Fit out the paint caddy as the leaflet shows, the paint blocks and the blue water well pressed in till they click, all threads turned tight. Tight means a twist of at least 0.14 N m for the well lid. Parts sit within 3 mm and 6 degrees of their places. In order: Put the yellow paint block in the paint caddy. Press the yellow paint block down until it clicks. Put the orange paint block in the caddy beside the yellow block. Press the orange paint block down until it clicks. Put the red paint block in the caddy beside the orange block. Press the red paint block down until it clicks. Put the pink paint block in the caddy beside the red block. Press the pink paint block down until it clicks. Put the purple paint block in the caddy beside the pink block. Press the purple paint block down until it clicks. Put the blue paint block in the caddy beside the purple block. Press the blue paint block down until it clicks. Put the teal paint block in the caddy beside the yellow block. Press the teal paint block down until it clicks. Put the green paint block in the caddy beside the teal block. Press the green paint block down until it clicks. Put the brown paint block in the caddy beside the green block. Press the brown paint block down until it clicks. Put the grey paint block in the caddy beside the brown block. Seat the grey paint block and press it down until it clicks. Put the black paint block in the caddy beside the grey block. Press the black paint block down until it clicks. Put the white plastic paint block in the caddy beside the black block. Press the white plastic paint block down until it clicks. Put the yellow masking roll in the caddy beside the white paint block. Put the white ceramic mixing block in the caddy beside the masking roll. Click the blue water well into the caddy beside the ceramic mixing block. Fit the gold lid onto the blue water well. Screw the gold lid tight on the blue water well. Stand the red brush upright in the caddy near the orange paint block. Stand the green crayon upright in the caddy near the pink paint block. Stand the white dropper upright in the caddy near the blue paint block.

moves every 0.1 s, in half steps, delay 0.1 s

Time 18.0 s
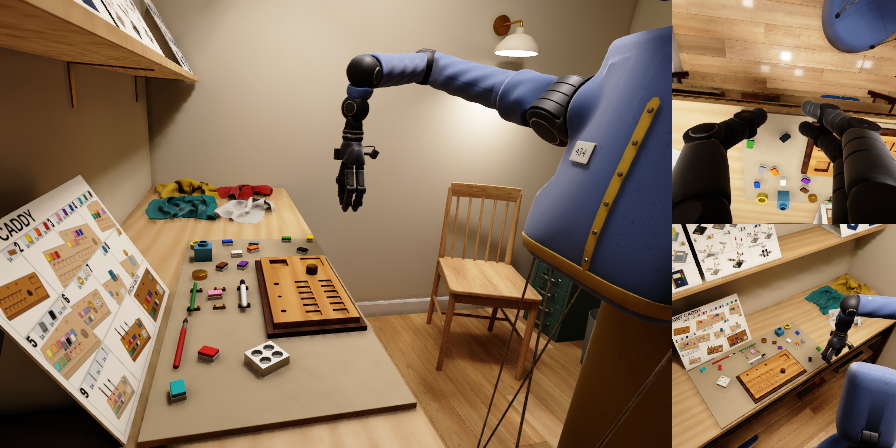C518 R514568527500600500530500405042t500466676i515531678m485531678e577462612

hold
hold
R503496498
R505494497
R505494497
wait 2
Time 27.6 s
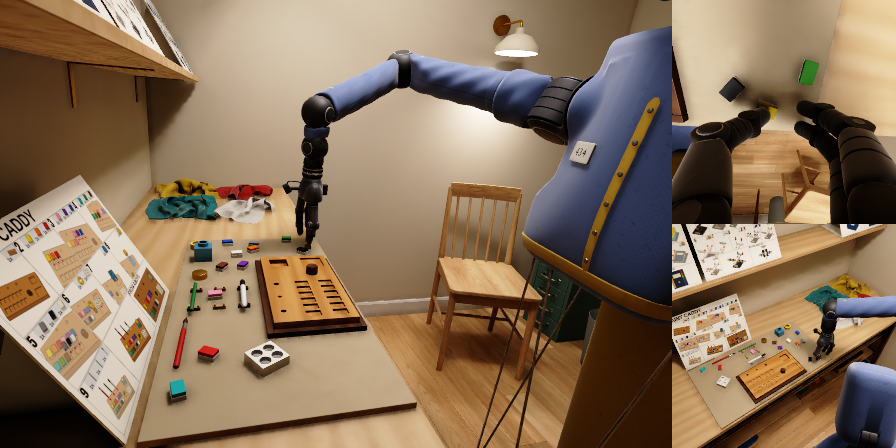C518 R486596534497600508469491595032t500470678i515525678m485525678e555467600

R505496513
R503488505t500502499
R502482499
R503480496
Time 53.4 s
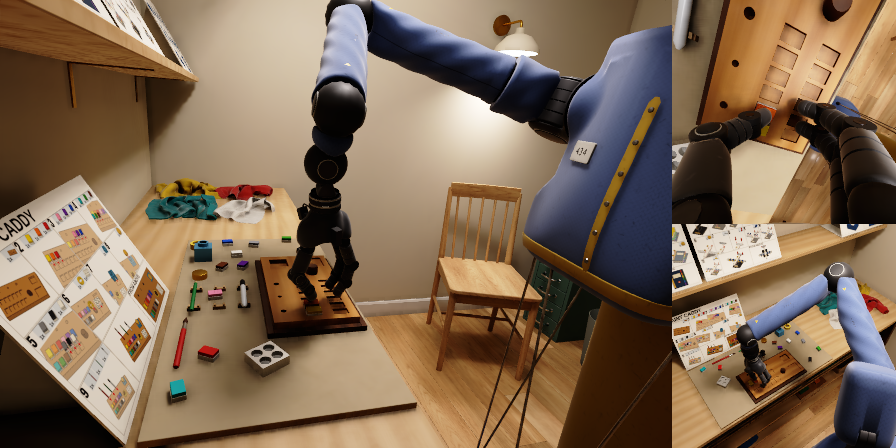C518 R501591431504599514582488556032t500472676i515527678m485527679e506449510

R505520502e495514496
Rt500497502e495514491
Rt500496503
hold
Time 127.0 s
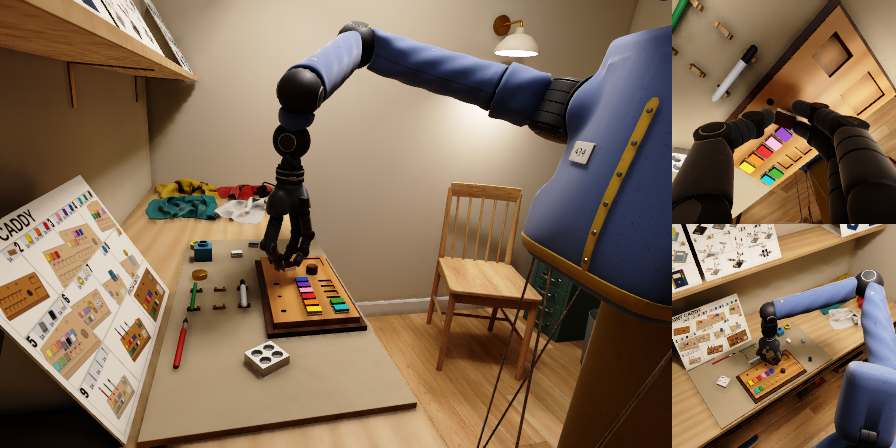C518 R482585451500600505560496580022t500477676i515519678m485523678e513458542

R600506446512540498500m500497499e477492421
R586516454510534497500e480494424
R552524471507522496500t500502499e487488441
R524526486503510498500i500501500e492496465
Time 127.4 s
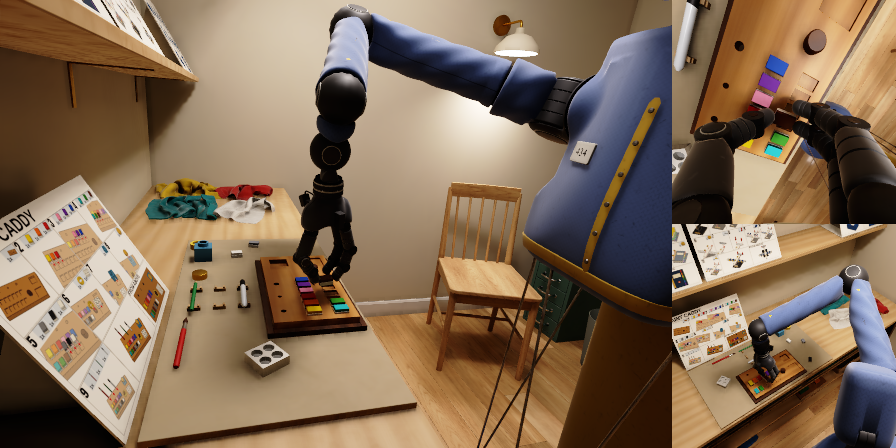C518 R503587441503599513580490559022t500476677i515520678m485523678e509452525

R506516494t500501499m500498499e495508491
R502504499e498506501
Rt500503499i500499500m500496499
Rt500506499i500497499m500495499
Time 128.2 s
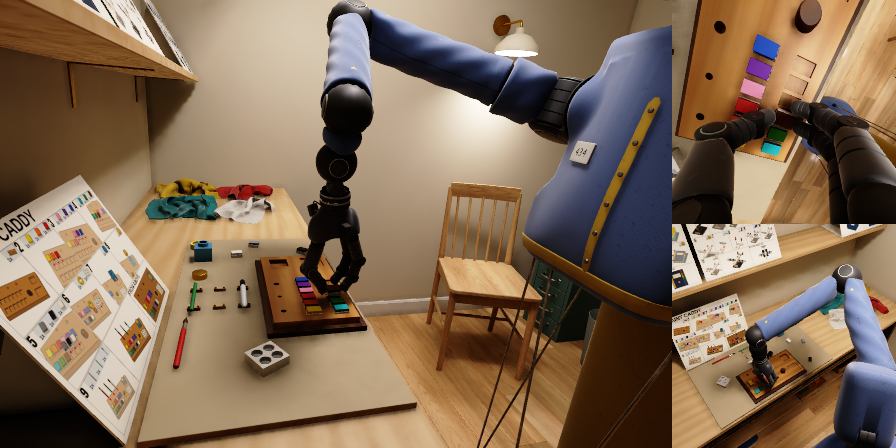C518 R506591439504599514582488555020t500478676i515517677m485523678e508452520

R506506494t500501500i500502501m500496499
R506506494
R503506494t500501499i500502500m500497499
R499502494
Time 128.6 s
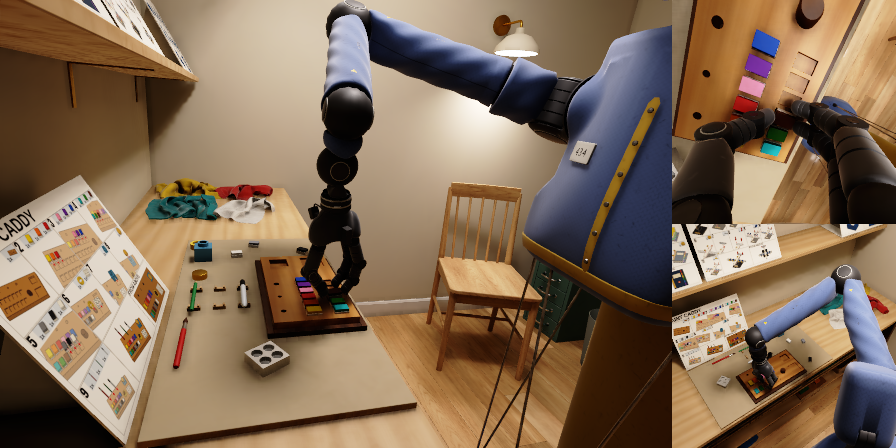C518 R507592438504599514582488555022t500477677i515518678m485523678e507453519

hold
hold
R503498498m500498500
Rt500499500m500499500
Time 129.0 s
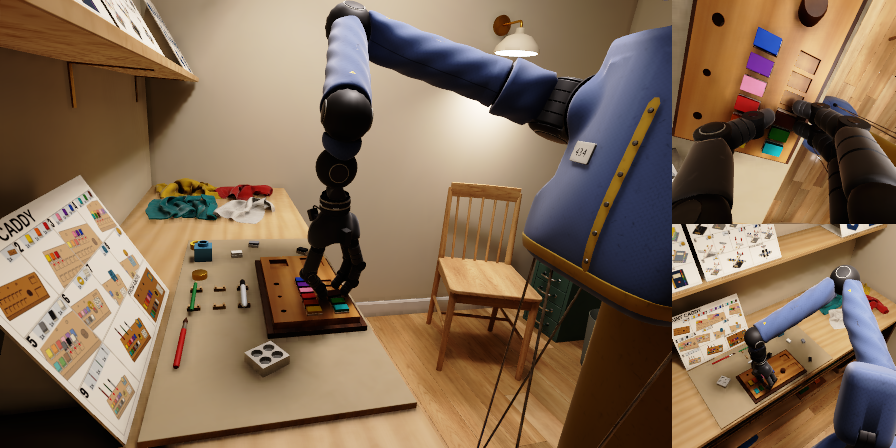C518 R506593438504599514582488555022t500477676i515520678m485523678e507453519

Rt500498500i500501500m500502500
Rt500497500i500503500m500503500
Rt500497500i500503500m500503500
Ri500504500
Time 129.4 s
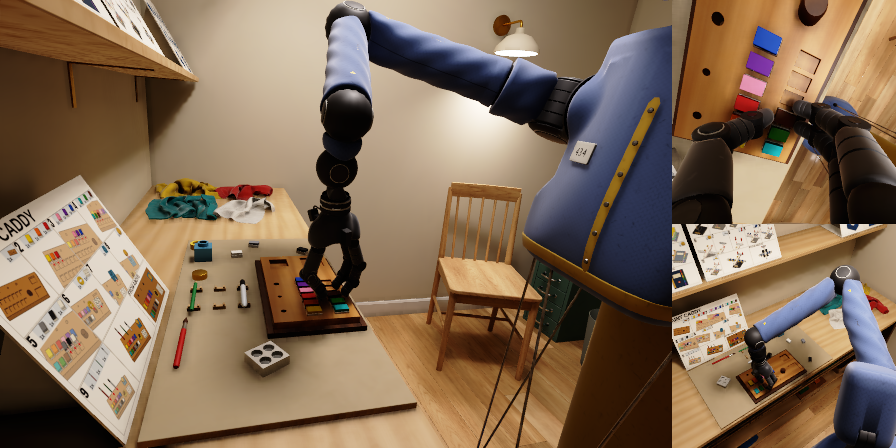C518 R506593438504599514582488555027t500474676i515522678m485526679e507453518

Ri500503500
hold
R502492499
R503482501i500501500
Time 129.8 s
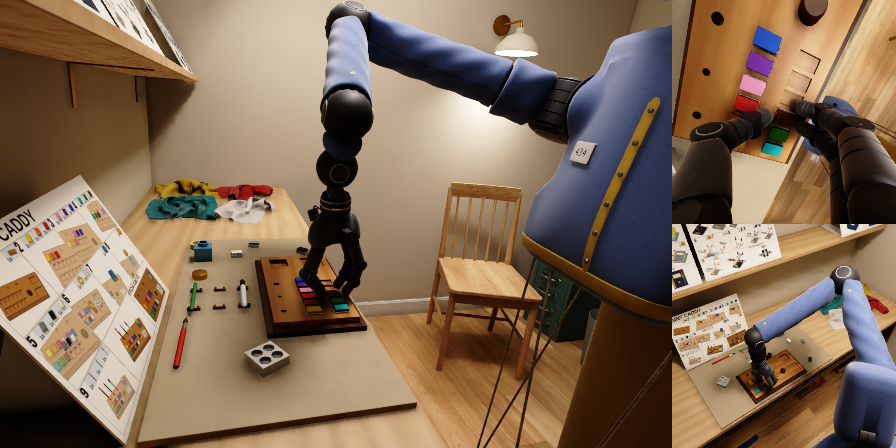C518 R506593438504599514582488555030t500473676i515525678m485527679e507453519

R511476503t500498500i500502500
R523480508
R529488511502502499500m500500499
R533496514
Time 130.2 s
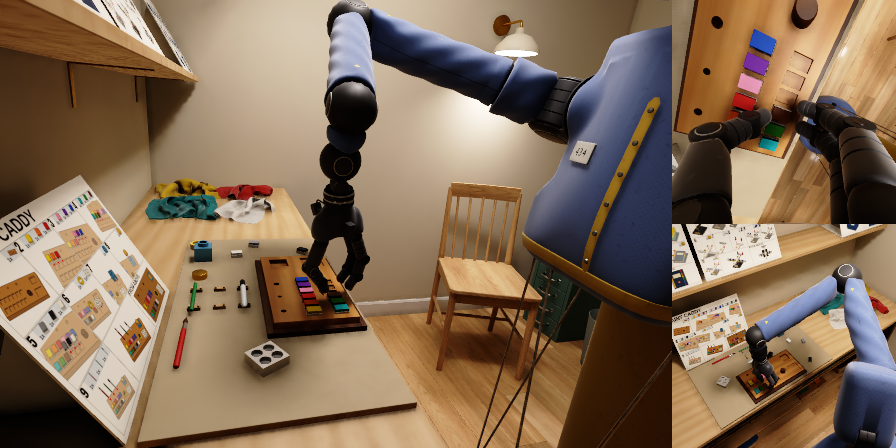C518 R508590439504599514583489555032t500472676i515526678m485527679e508451520

R526504510
R515512503
R504518500
R502520499e495512496
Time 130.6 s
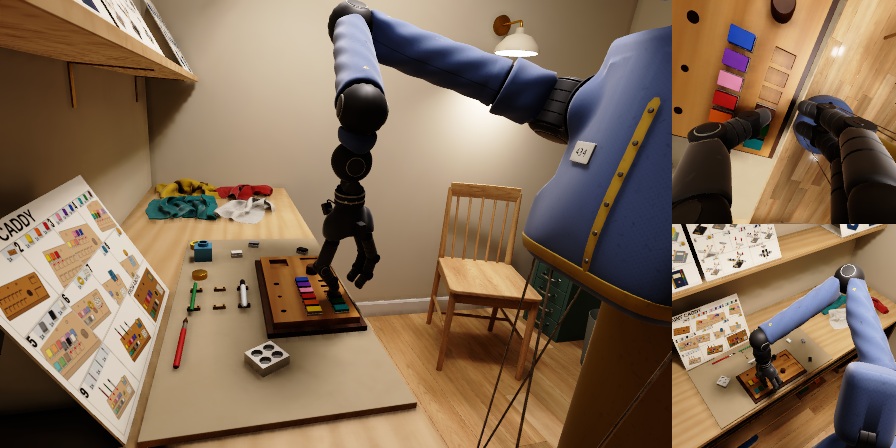C518 R513591441505599515583488555033t500472676i515527678m485527678e508452522

R503520501t500499501
Rt500498502
Rt500497503
Rt500496503
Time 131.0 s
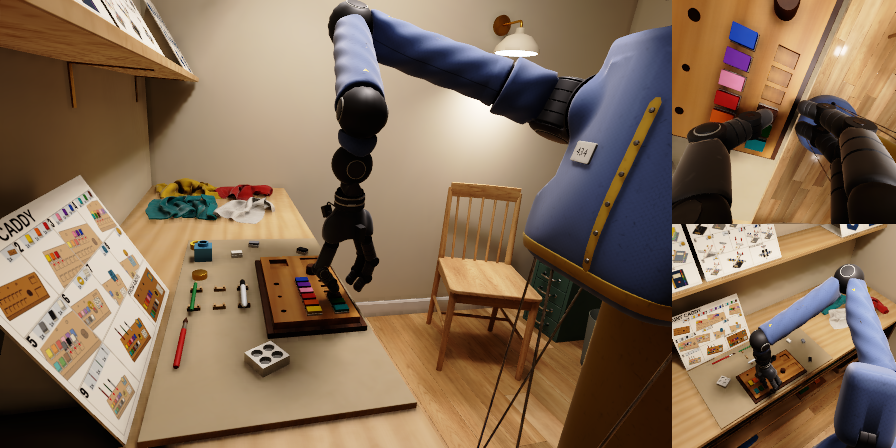C518 R513592441503599514583490555030t500474674i515527678m485527678e508452522

Rt500495504
R506510503t500494504
R506496503t500493504
R506484503
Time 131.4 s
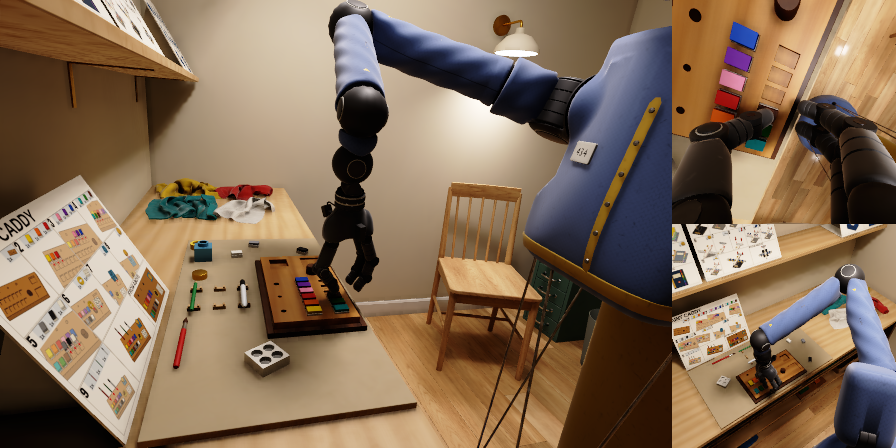C518 R513591441503599513583490555030t500474676i515527678m485527678e508452523

R501472502t500494502
R486470519500502500500t500494499i500505500m500505500
R461478549497504502500t500498498
R442490576492508502500e532502601
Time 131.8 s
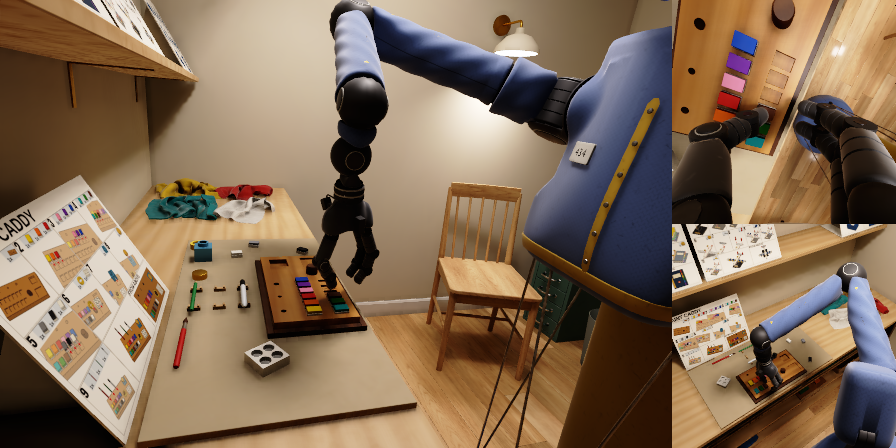C518 R512587443504599514583489554039t500467678i515528678m485528678e510449525

R427494594490510503500
R422496599491510505500
R424498598491510505500
R421496597491510505500e549516599
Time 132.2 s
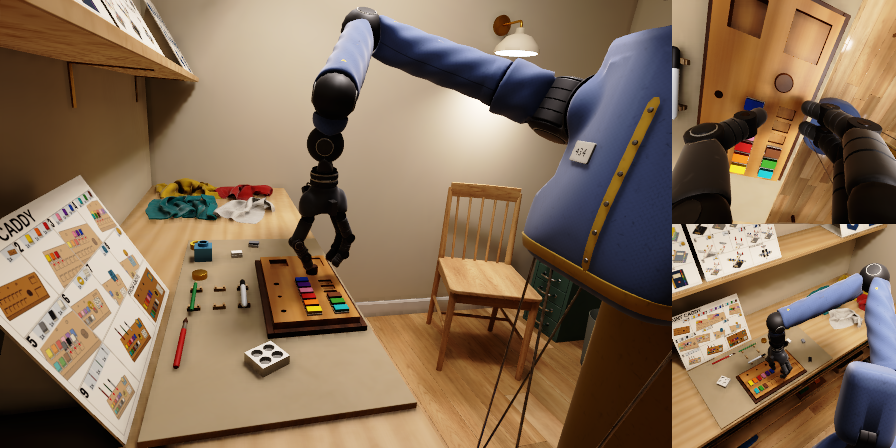C518 R497586461503600507587494550043t500466677i515532678m485532678e518450548

R421496597490510506500e551514591
R422498599494510506500
R422498599497510504500
R421498597499510503500
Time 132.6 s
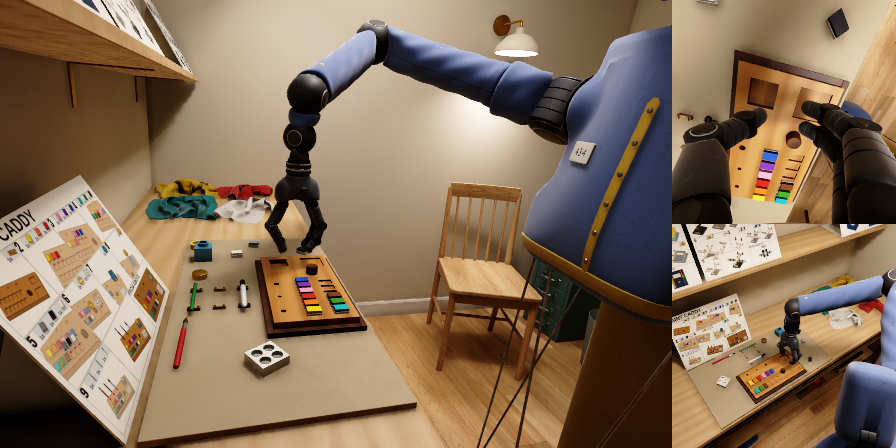C518 R478586485501600500591499543043t500466677i515532678m485532678e529454570

R421496597501510502500
R421496597501510502500e513536532
R421496597501510502500e510534526
R427502594501510502500e503528514
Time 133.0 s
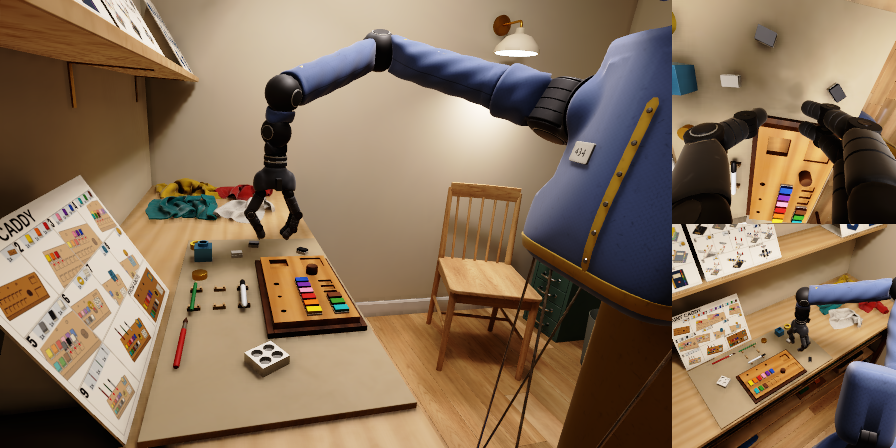C518 R463586503501600499593500537043t500466677i515532678m485532678e533458576

R432508584504508503500
R451516560504506503500
R476524527
R494522506
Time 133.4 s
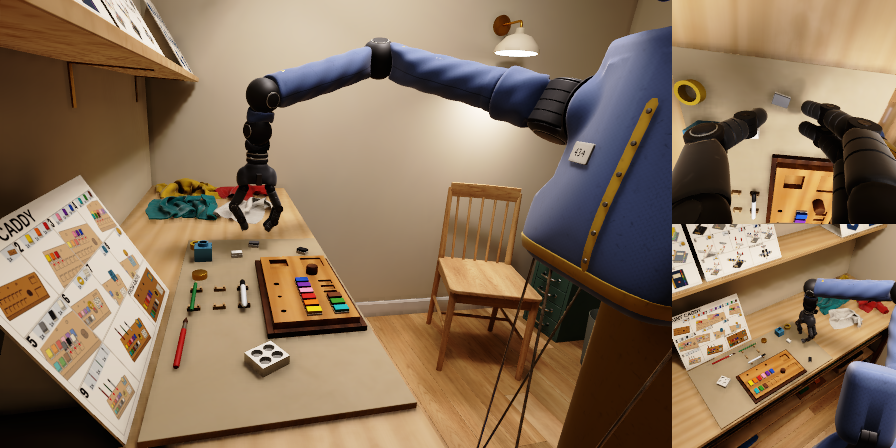C518 R448588521501600500595499531043t500466677i515532678m485532678e533462578

hold
hold
hold
hold
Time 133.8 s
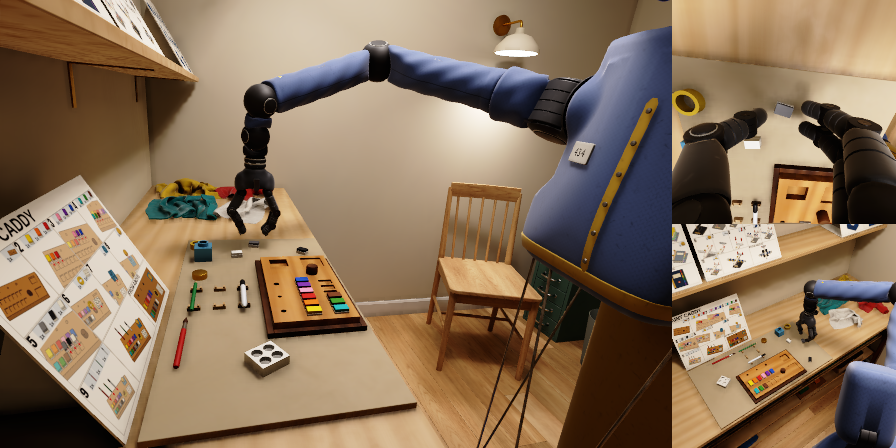C518 R447591522500600500595500531043t500466677i515532678m485532678e532464578

hold
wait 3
R503504496
R501514497500498500500
R500526500500494500500e494528501
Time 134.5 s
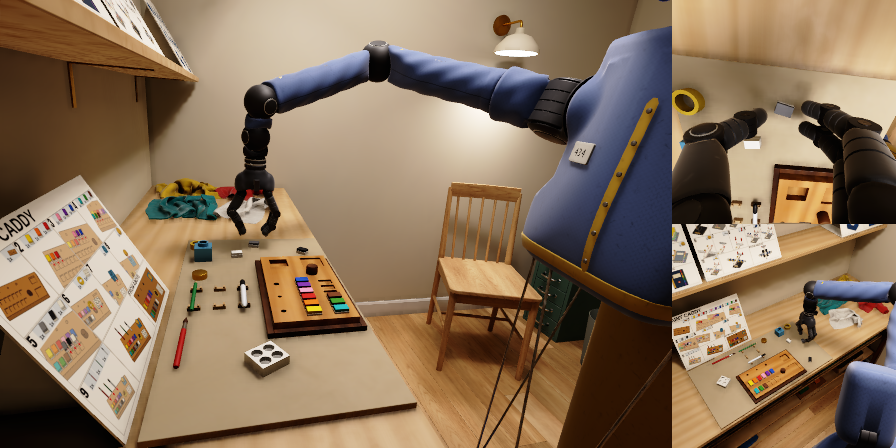C518 R447592522500600500595500531043t500466677i515532678m485532678e532464577

R500532500500494500500e494544506
R502528499e492542502
R502520499e496522500
Re496510497
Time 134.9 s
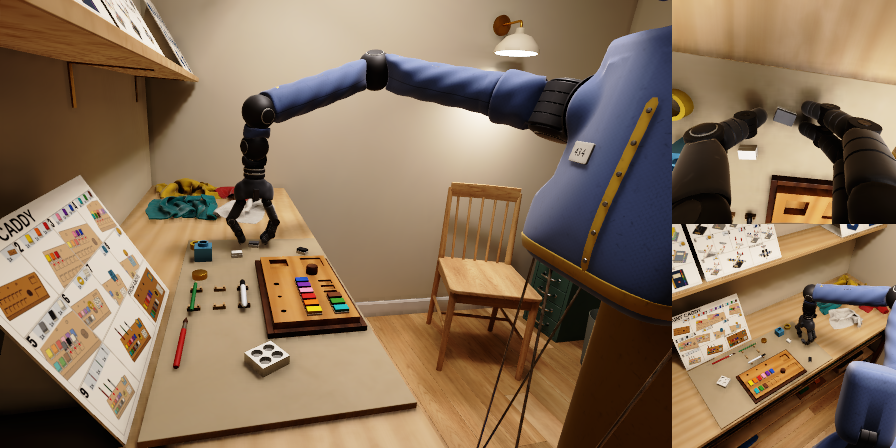C518 R447600522500600500594500534043t500466677i515532678m485532678e531471578

hold
Rt500505500i500496500m500496500
R502498499t500508500i500494500m500494500
Rt500504499i500498500m500498500
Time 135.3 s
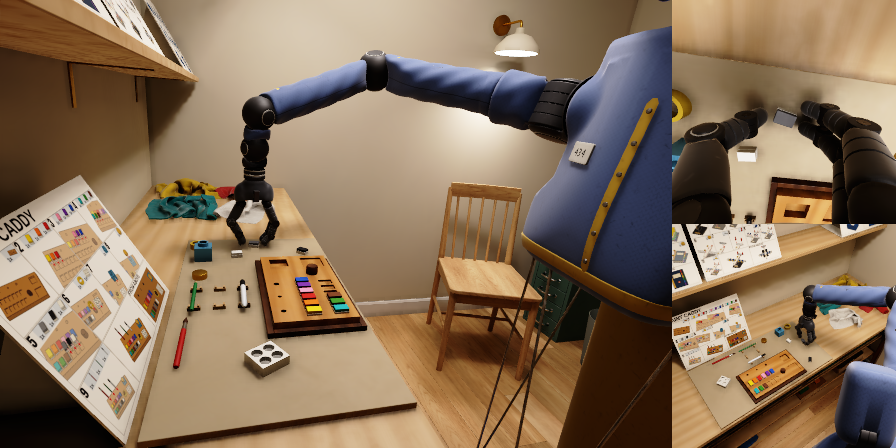C518 R447600522500600500594500534038t500469677i515530678m485530678e531471578

Rt500503500i500498500m500498500
Rt500505500i500496500m500496500
Rt500504500
Rt500503500i500495500m500496500
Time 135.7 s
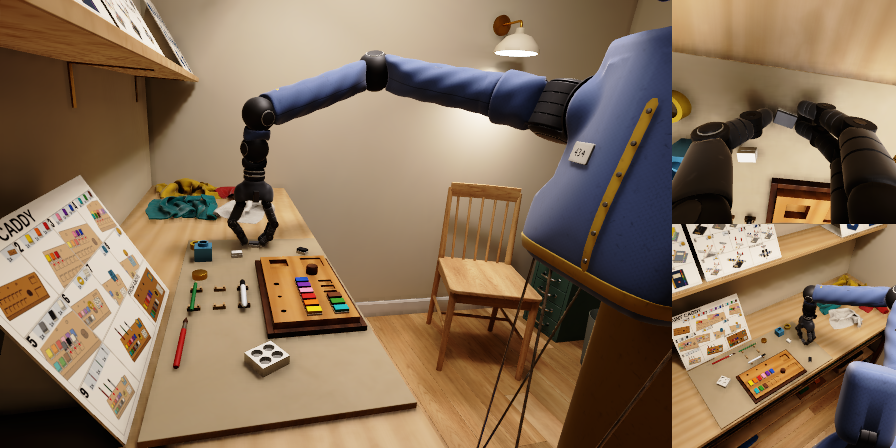C518 R447600522500600500594500534026t500476677i515525678m485525678e531471578

Rt500502500i500499500m500499500
Rt500505498i500498499m500497499
Rt500508497i500496498m500495498
hold
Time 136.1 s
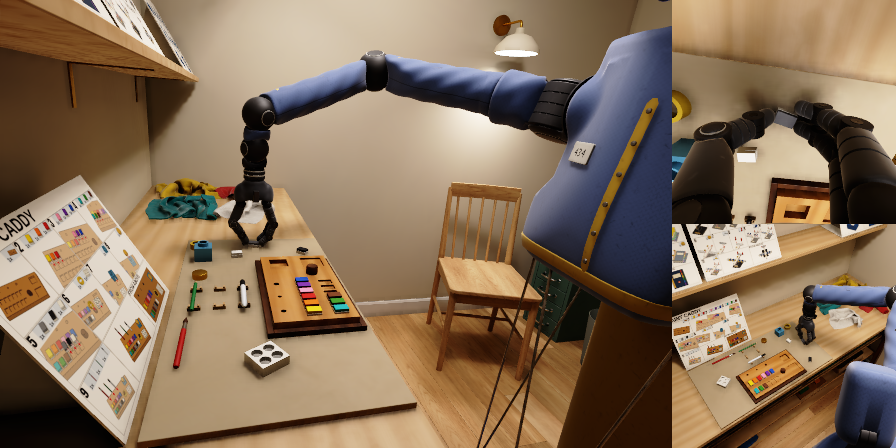C518 R447600522500600500594500534023t500478676i515522677m485524678e531471578

Rm500493498
R503498498
Rt500504499
hold
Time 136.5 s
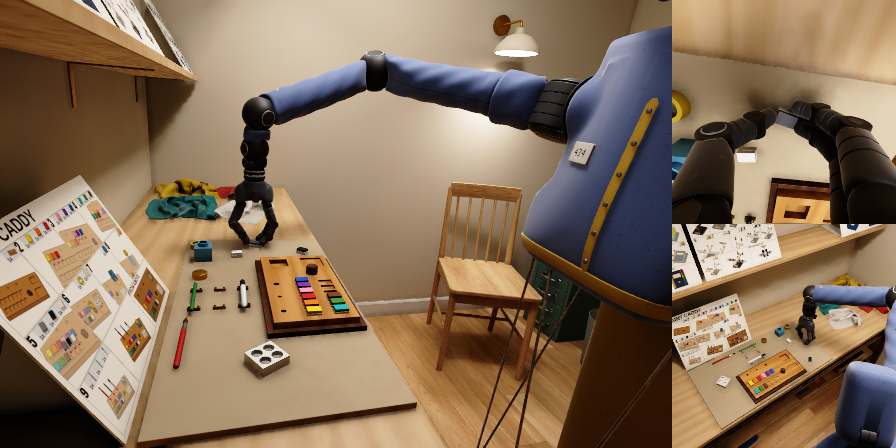C518 R447600522500600500594500534020t500479675i515519676m485525678e531471578

R502498499
hold
hold
hold
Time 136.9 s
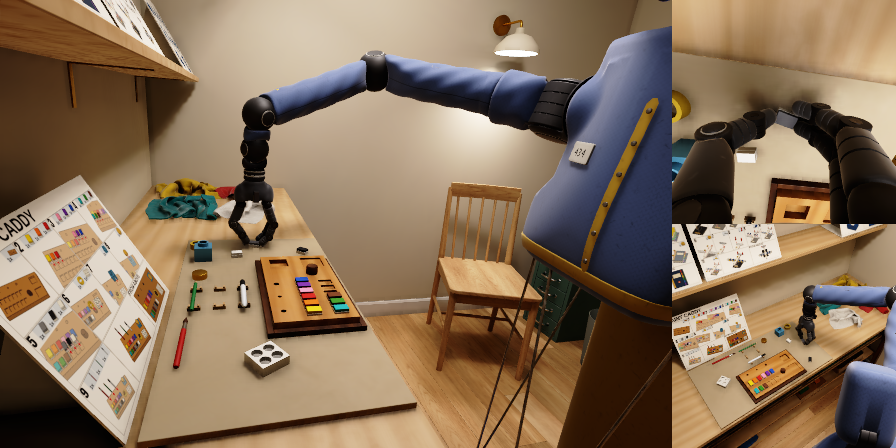C518 R447600522500600500594500534021t500479676i515519676m485524678e531472578

R502482499
R504466495
R514440483500498500500
R529426466500496500500
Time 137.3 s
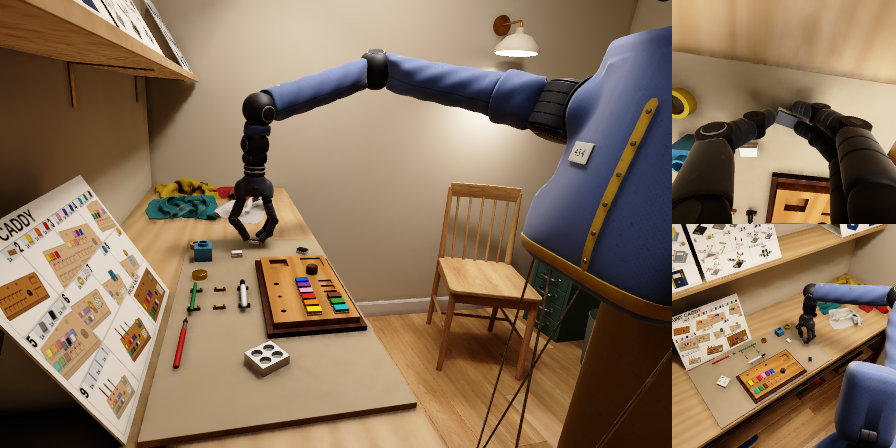C518 R448594521500600500594500534021t500479676i515519676m485524678e532469579

R548436434500494500500e506468499
R567466410500492500500
R574488399502490499500
R576498398501490497500
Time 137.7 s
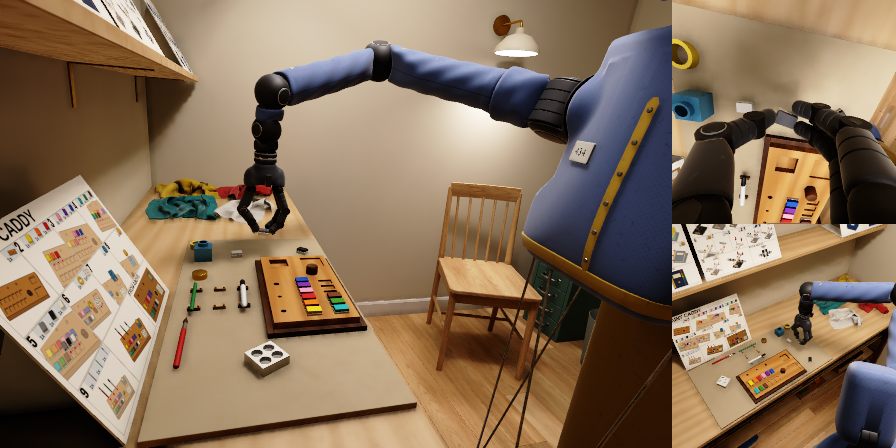C518 R460586504499600501592501539020t500479676i515519676m485524678e532464577

R578498397499492498500e480494472
R578498397499492498500
R578496394503490496500
R577498395504490495500
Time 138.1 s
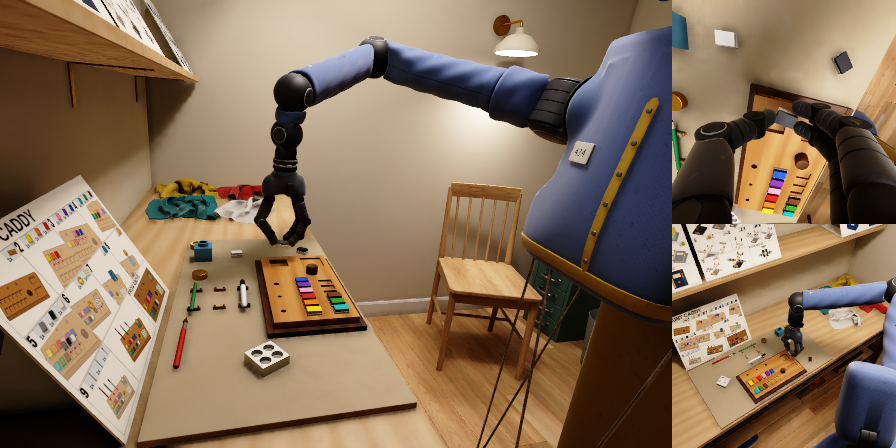C518 R474586486499600501590500544020t500479676i515519676m485524678e529462572

R577500395507490496500e453492423
R578498397510490494500e448486408
R577496395510490494500e448486394
R575498396510490494500e452486394
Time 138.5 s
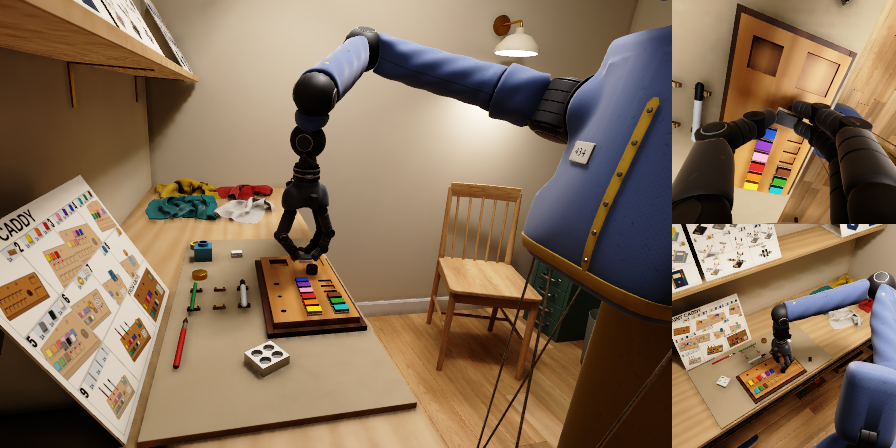C518 R490586464502600508586495551020t500479676i515519676m485524678e519459556

R570506404509490495500e461466385
R559514421507492496500e470470393
R538520449504496495500
R518526479
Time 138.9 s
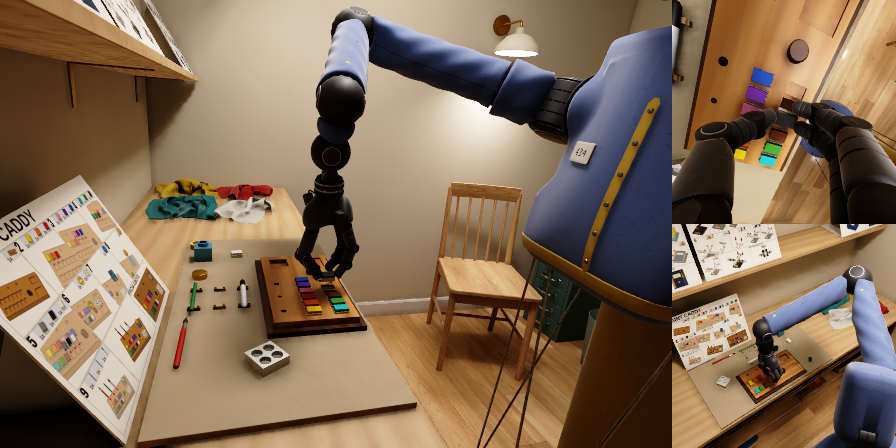C518 R503588446503599514582489556020t500479676i515519676m485524678e510453531

R505518497499500498500
hold
hold
hold
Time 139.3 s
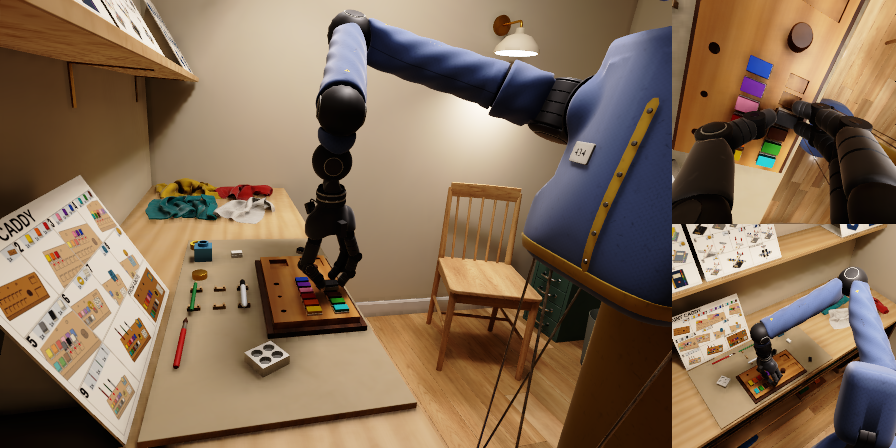C518 R504591445505599514582488556020t500479676i515519676m485524678e508456528

R502500495
R502504495500502500500
R502508495
R502508495
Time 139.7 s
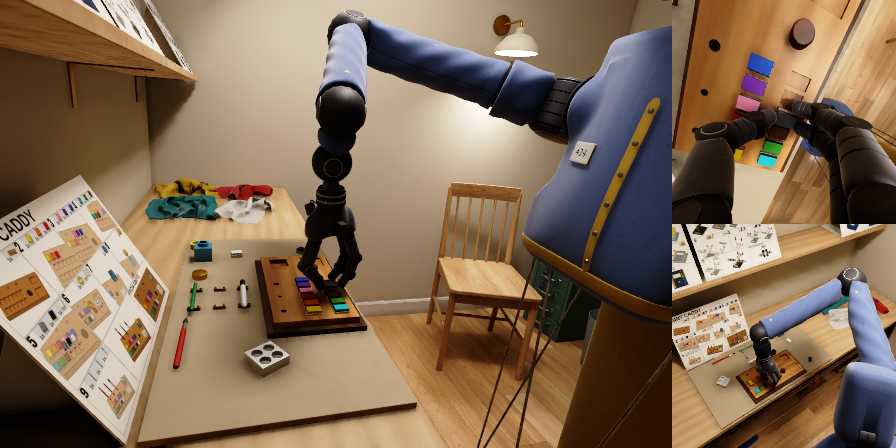C518 R504592444505599514583488555020t500479676i515519676m485524678e508456527

R502504495
R502500495
hold
Rt500503499m500494498
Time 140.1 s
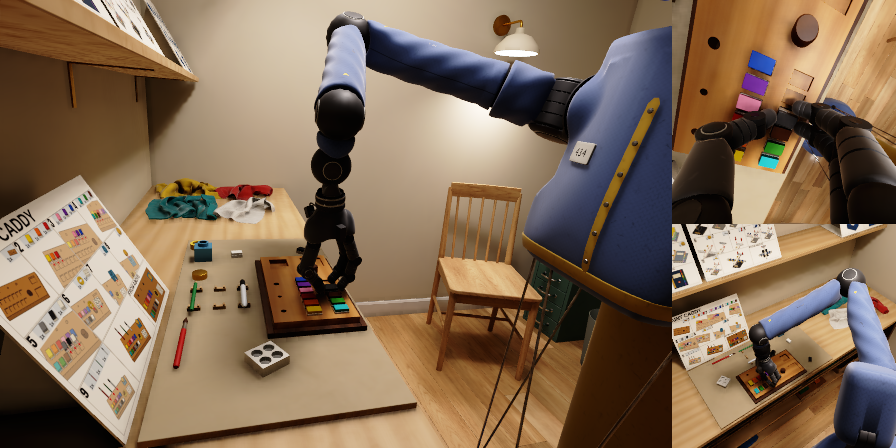C518 R504593443505599514583488555020t500479676i515519676m485525678e507457526

Rt500501500m500498500
Rt500499500i500501500m500501500
Rt500497500i500502500m500502500
hold
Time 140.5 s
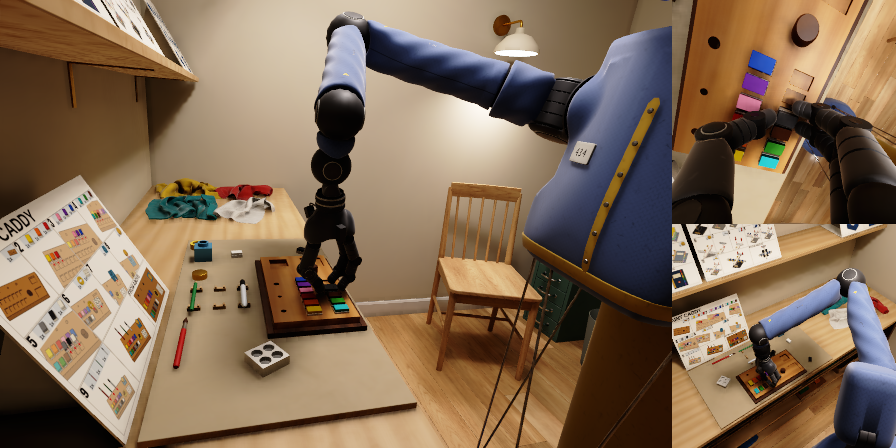C518 R504593443505599514583488555022t500478676i515520676m485526678e507457526

hold
R502496499t500498500i500502501
R504486500t500498500i500502501m500499500
R507476501t500497501i500503501m500499500
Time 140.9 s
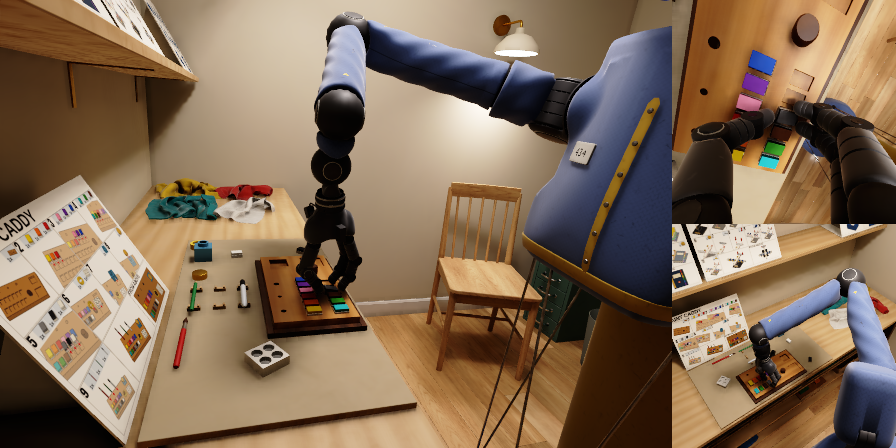C518 R504593444505599514583488555026t500476676i515522676m485527678e507457526

R517476506t500497501i500503501m500499500
R527482512i500503501m500501500
R534492515i500503501m500501500
R534500515t500499500
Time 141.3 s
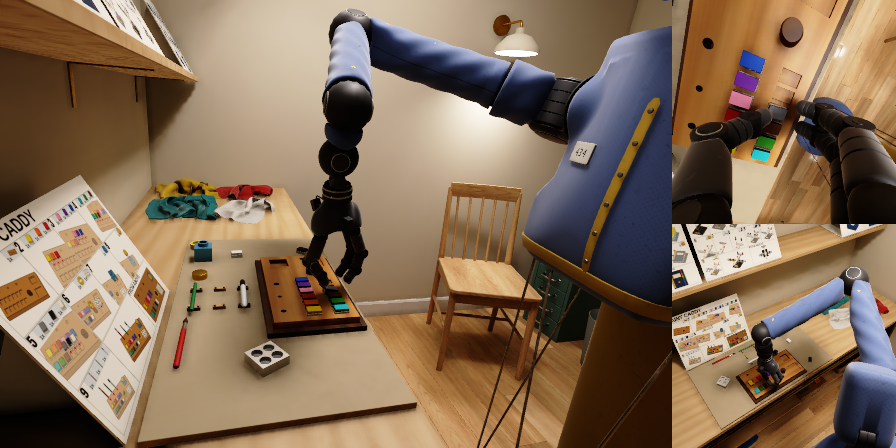C518 R508589446505599514583488555030t500473677i515525678m485527678e509455529

R521508509e501502506
R508514502i500501500e497510499
R503518498t500499500e495514496
R504522500502500499500e494520497
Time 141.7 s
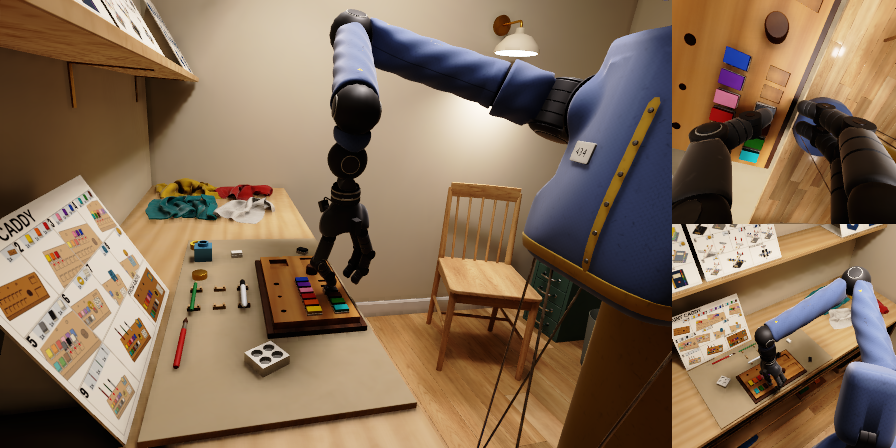C518 R511591447504599514583489555030t500474675i515526678m485527678e509455530

R505522502t500496502
Rt500495503
Rt500494504
Rt500493504
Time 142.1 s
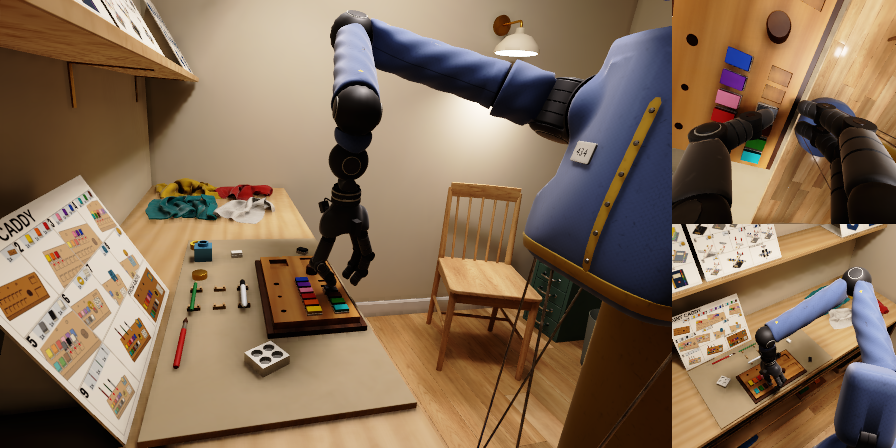C518 R511591447503599513583491555029t500476674i515527678m485527678e509456531

R508518502t500492505
R508506502t500491505
R506494503t500490505i500501500
R503486501503500496500t500490504
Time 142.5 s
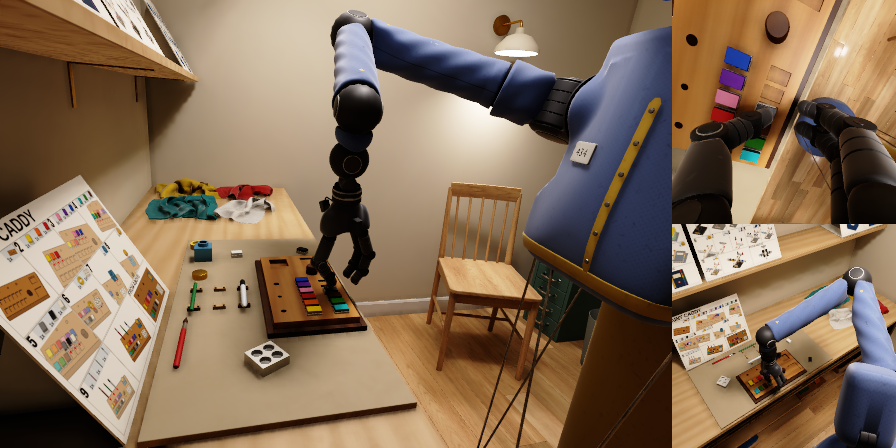C518 R512590447503599513583490555032t500473677i515527678m485527678e510455531

R496480497496500500500
R485482494484502504500t500495501
R475488493477502508500t500503498
R474498494481502506500t500506497
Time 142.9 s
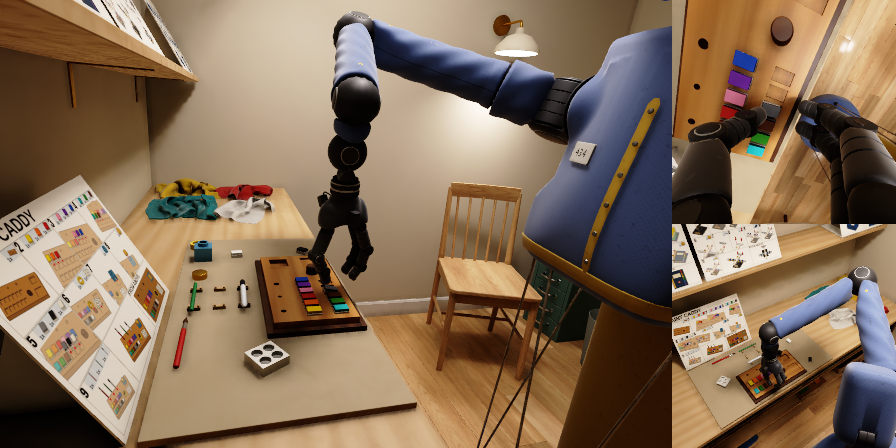C518 R508587446501600504584497555039t500466679i515528678m485527678e513456541

R477504492
hold
hold
hold
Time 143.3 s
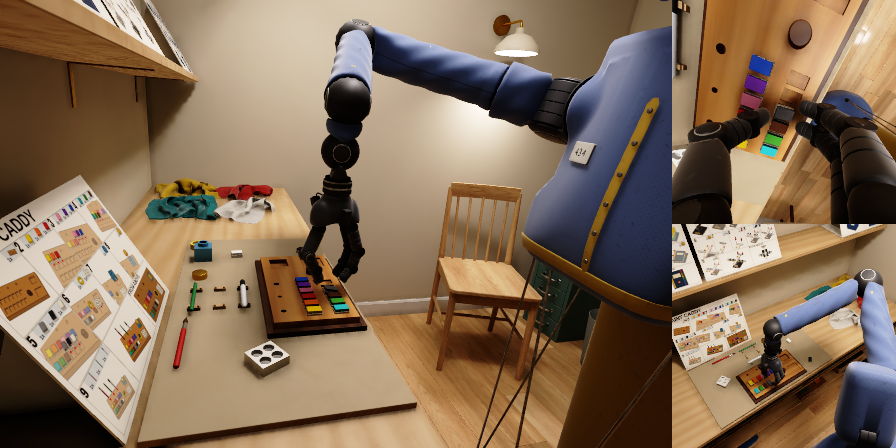C518 R505588445500600500584500555034t500470677i515528678m485527678e513458543

hold
R502498499
hold
hold
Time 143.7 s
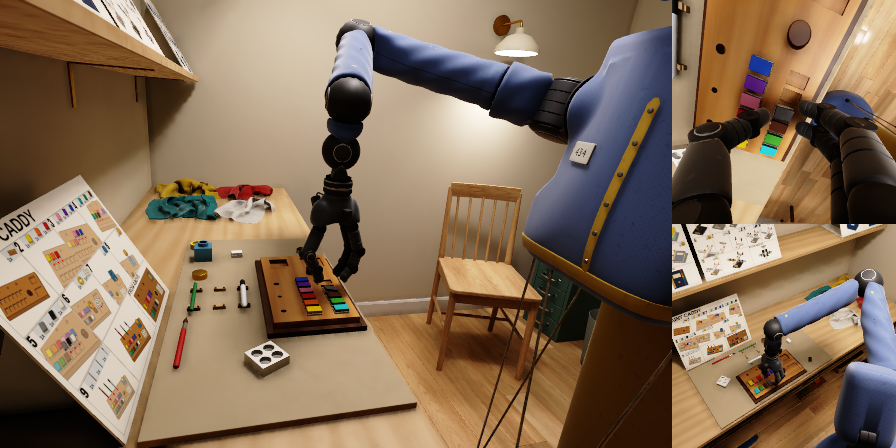C518 R505588445500600500584500555034t500471677i515528678m485527678e513458543

R501498497
hold
R502498499
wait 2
R502510499e498504497
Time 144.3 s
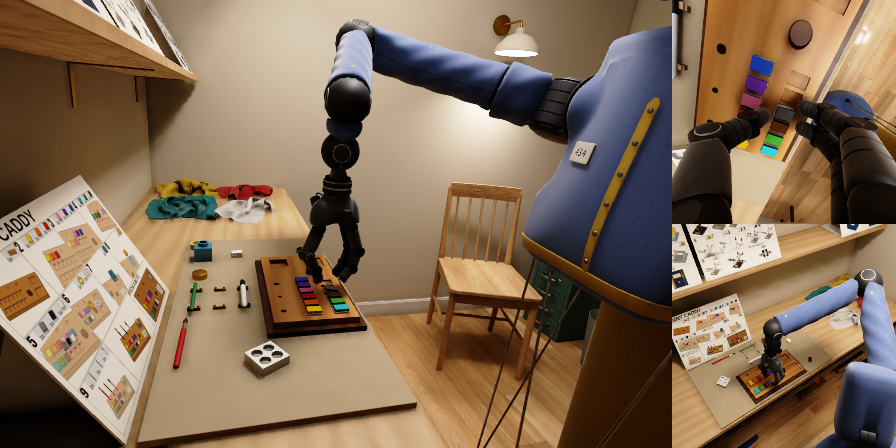C518 R505588445500600500584500555034t500471677i515528678m485527678e513458543

R504520500
R503524498
R503522498
R502512499
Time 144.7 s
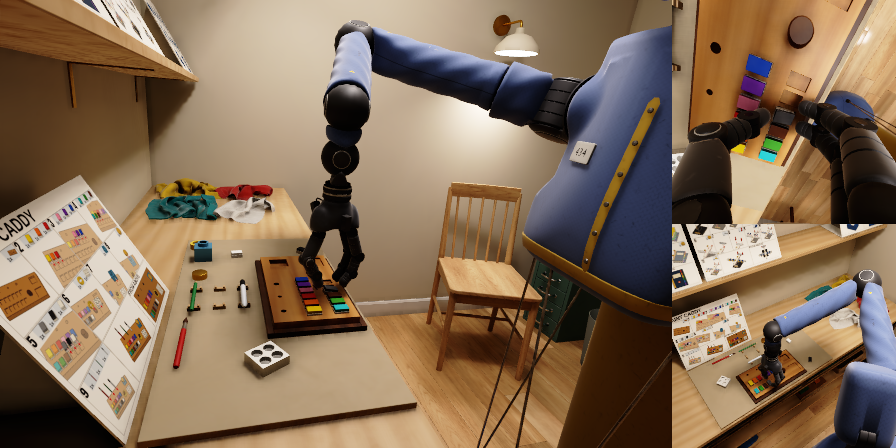C518 R505593445500600500584500555034t500471677i515528678m485527678e512460542

R502502499
hold
Rt500504500i500496500m500496500
Rt500505500i500495500m500495500
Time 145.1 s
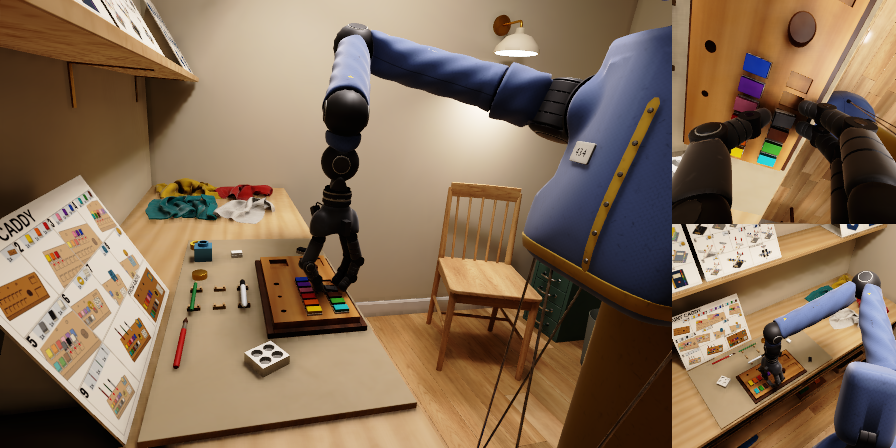C518 R505594445500600500584500555033t500472676i515528678m485527678e512461542

Ri500495500m500495500
Ri500498500m500498500
Rt500504499i500497499m500496499
Rt500507497i500495498m500494498
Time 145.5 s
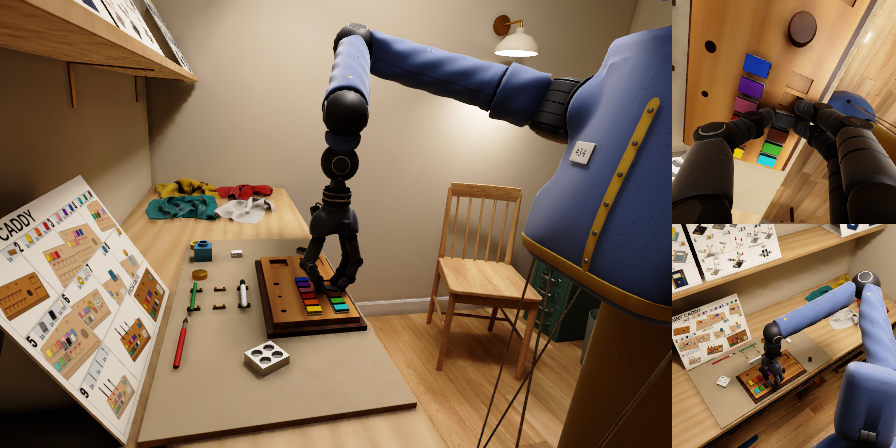C518 R505594446500600500584500555024t500476677i515523678m485523678e512461542

Rt500506498
R502490499m500494498
R502484499i500499500m500493498
R502480499t500502500i500501501m500496499
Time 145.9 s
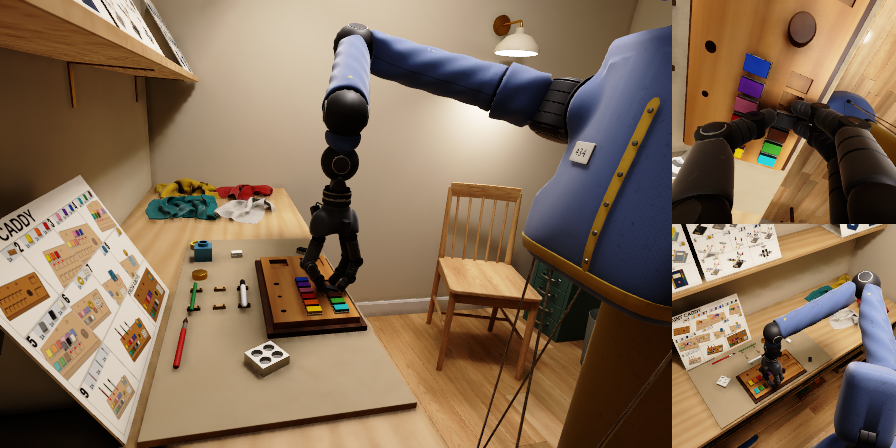C518 R505593446500600500584500555016t500480675i515518676m485520677e512460543

R503480496t500502500i500500501
R503480496t500501500i500500501
R503482498m500498500
R502488499i500501500
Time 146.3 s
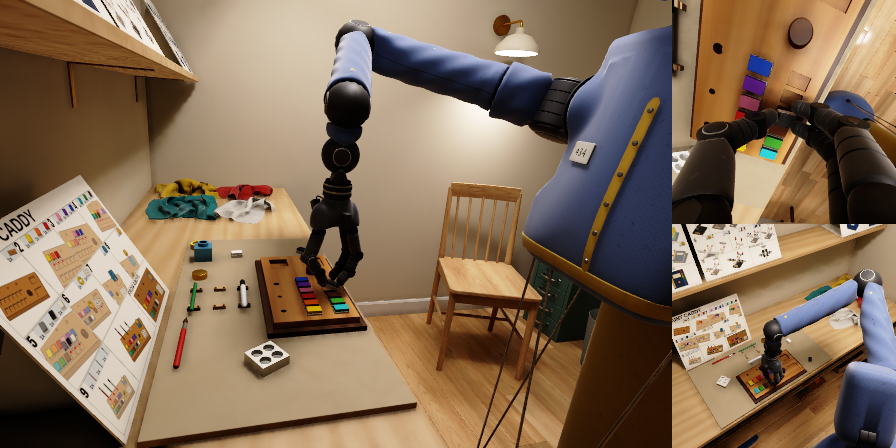C518 R505590445500600500584500555016t500481676i515519677m485520678e513458543

Rt500500501m500499500
hold
hold
hold
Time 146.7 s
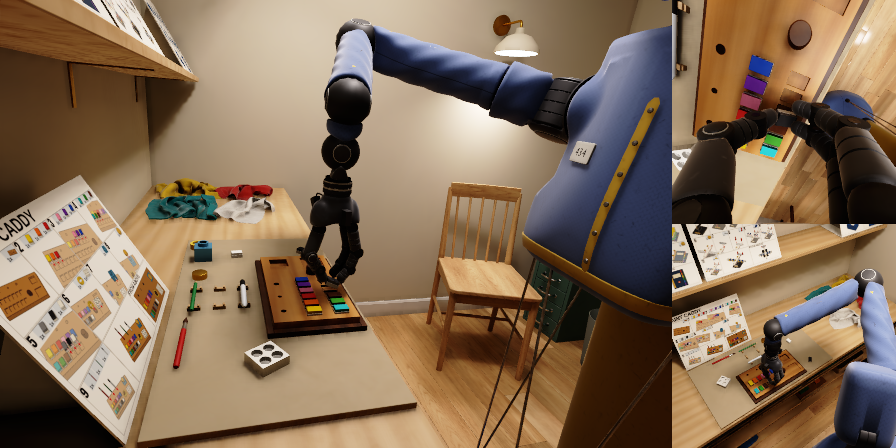C518 R505588445500600500584500555017t500480677i515520677m485520678e513457543

hold
R504496500t500499500i500500501
hold
hold
